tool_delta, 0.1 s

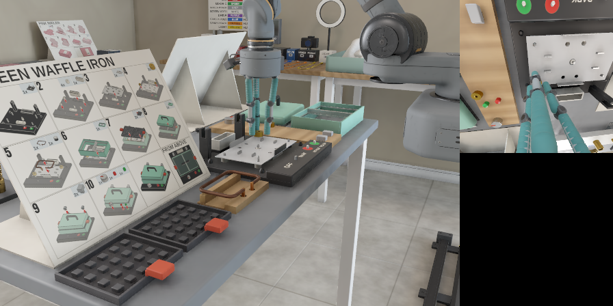R 75 301 1145, 0 100 0, 19 0 -98, 29. Base. Camera 355, 0 31 95, 100 0 0

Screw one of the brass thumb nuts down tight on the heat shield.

R500500500499500444500 B500500500
